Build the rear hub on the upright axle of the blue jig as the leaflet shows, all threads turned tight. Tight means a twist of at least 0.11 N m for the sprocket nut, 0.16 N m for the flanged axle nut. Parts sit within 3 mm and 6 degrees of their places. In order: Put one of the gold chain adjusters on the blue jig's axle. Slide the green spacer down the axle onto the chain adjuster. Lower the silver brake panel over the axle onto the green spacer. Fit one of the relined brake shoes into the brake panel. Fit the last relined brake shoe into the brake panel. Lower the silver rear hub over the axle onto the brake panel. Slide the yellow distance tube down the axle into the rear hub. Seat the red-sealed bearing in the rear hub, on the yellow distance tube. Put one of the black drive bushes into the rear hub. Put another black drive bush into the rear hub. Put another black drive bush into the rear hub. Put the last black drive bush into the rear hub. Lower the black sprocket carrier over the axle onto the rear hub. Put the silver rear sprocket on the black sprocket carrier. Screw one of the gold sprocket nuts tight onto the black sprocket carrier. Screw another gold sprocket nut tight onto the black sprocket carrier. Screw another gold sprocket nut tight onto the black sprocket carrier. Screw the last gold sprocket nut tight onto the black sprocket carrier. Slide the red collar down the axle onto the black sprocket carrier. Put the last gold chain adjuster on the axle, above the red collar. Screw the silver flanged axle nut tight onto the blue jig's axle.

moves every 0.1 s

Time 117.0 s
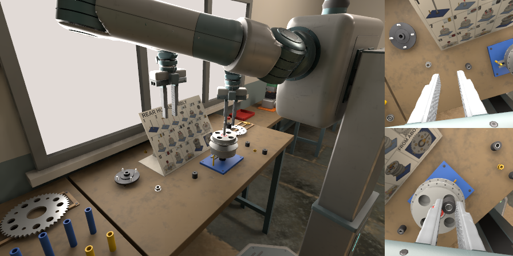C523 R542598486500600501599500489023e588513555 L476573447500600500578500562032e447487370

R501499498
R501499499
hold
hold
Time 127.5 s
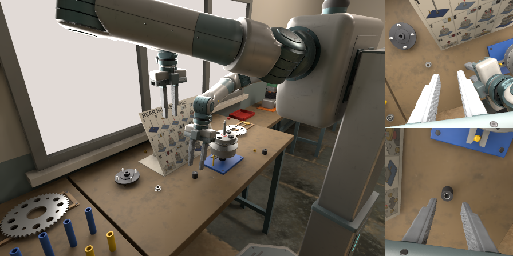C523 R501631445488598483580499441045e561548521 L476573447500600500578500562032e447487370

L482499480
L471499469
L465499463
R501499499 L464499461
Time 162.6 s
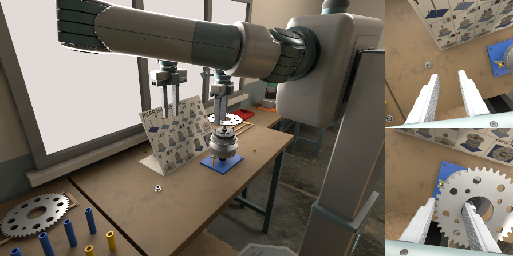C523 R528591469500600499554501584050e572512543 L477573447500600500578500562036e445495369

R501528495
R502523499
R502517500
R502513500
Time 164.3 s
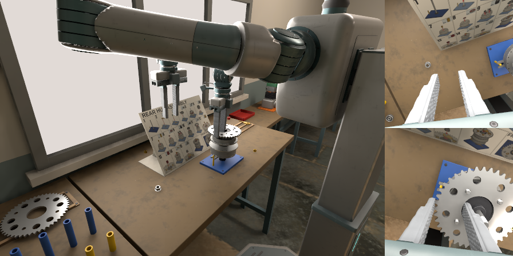C523 R529603468499600499554501584050e571522542 L477573447500600500578500562036e445495369

R501499500500500500510
R501499499500500500506
hold
R502497500 L501497500
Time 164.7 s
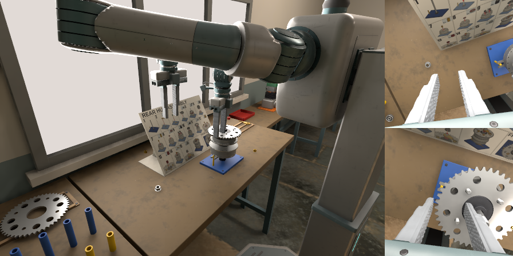C523 R528603468499600499554501584056e571522542 L477573447500600500578500562036e445495369

R502486500e498488499 L500487500
R501473500 L496476500500502500500
R502459500500501500500 L485467502500511500500
R505453502500502500500 L471467504499522500500
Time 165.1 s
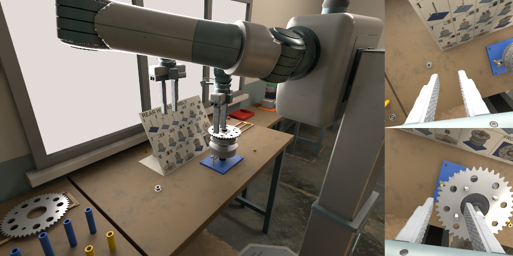C523 R528596468499600499554501584056e570516542 L475568447500600500580500560036e446493368

R512457513500503500500 L451475509499531500500
R522467527500504500500 L435487512499537501500e500500499
R535477544500505500500 L425499515500540501500
R545482557500507500500 L422507519500543501500
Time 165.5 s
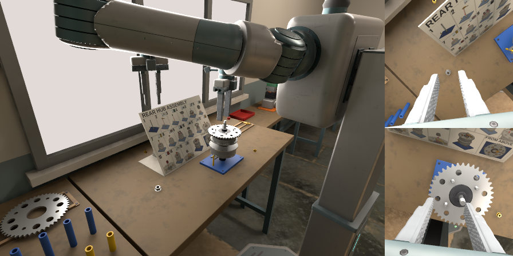C523 R534584475499600499557501582056e578508548 L456562451501600500597499526036e446493367

R553484563500507499500 L426519524500545501500
R557485565500507499500e582489543 L432530531500546501500
R559487564500507499500e588489538 L443544536500546502500
R561488562500507499500e593490532 L453553541501544502500
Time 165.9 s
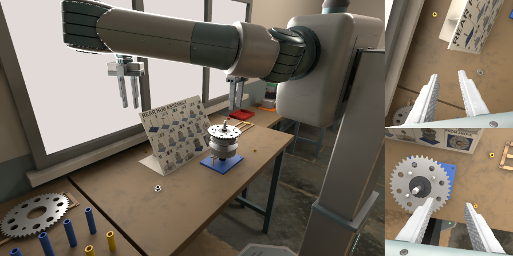C523 R551579496499600499564501577056e605504563 L433570461502600499597498475036e444496377

R562490561501508499500e597494526 L464561544501541502500
R563490560501509500500e601496518 L474565546501538502500
R564491560501509500500e604499510 L483569546501536502500
R564492560500508499500e604501502 L491570547501537502500
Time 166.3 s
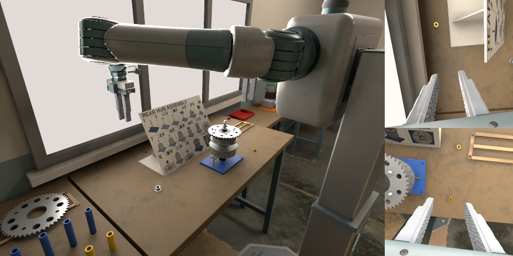C523 R571576516499600499571501571056e638503570 L423591475501600499577499436036e443505394

R563493561500507499500e604502494 L501571546501540501500
R560493561500507499500 L512571545501543501500
R555495556501506499500 L526569542501545501500e512539552
R548496549501505499500 L537565538501544501500e514535545
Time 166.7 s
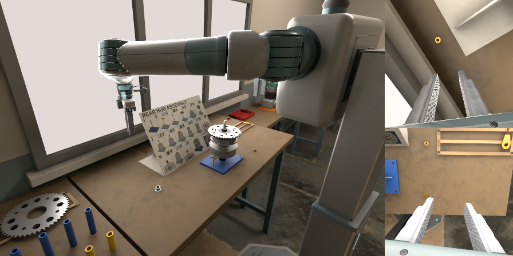C523 R591574536499600499576501565056e671504566 L425613490501600499540499408036e445518412

R536497536 L539560530501540501500
R524497524501502500500 L534553522501533501500
R513498512 L522542513501522501500
L512530506
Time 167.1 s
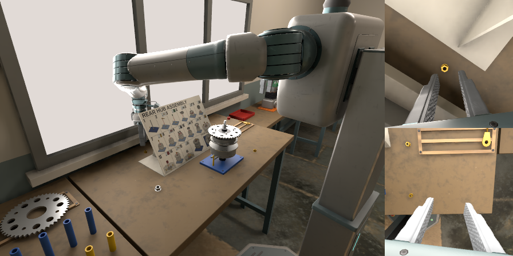C523 R601574546499600499578501563056e685505561 L436632498500600499501499400036e449527422

L504517502
hold
hold
hold
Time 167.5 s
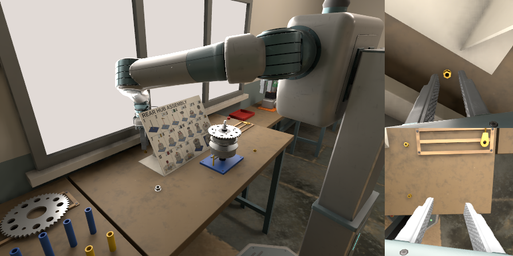C523 R601574546499600500578501562056e686505561 L437636499500600500497500400036e450530424

hold
L501499499
hold
R499499498 L500499498
hold
R499499498
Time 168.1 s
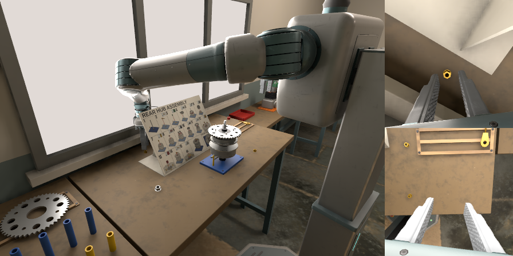C523 R601574546499600500578501562056e685505561 L437636499500600500497500400036e450530423

hold
hold
hold
L500508501500503500500
L499516503500505500500
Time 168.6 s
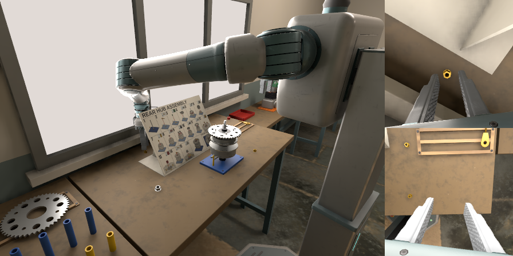C523 R601574546499600500578501562056e685505561 L436637499500600500496500400036e450531423

L499521503500505500500
R500499499 L499520502500503500500
L500514500
hold
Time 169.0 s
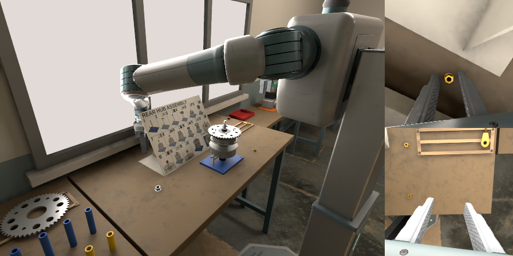C523 R601574546499600500578501562056e685505561 L436644500500600500492500400036e452536426

hold
hold
L501499499500500500464
hold
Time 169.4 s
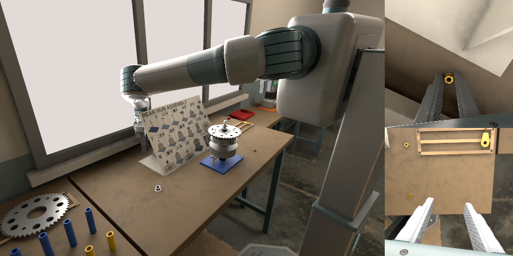C523 R601573546499600500578501562056e685505561 L436644500500600500492500400013e453536426

hold
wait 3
L500487498e498492501
L500473498e495483497
L500452499e491470492
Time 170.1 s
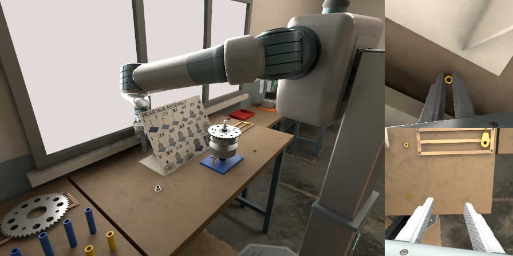C523 R601574546499600500578501562056e685505561 L436641500500600500492500400013e452534426

L501436499e490463489
L501424499500499500500e490457488
L501419499500495500500e492455489
L505418501500479499500
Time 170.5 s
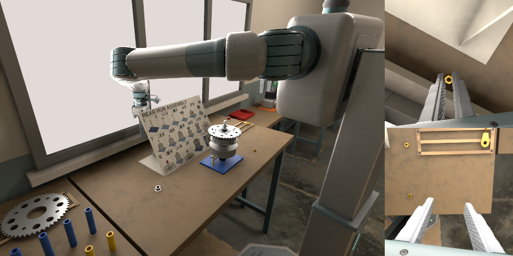C523 R601573546499600500578501562056e685505561 L436619500499600501494500400013e448520421

L511420504500461499500
L520424509500447499500e501459505
L528429515499442499500
L538436521499440499500
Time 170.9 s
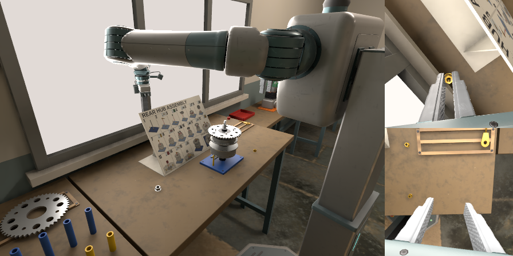C523 R601574546499600500578501562056e685505561 L441594503500600501542501409013e447506419

L547442525499439499500
L554451523500440500500e513467526
L557460519500440500500e514468525
L560469509500442500500e513467518
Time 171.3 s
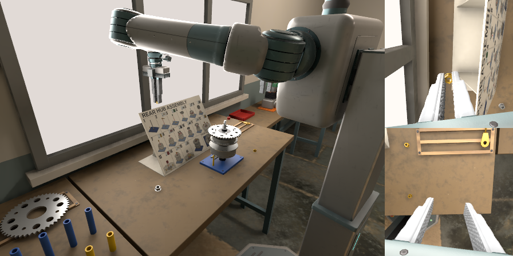C523 R601573546499600500578501562056e685505561 L457577511499600500590501456013e451494426

L561478500500443499500e512470514
L562486488500445499500e509474507
L562493478500446499500e506478501
L562500471500447499500e504482498
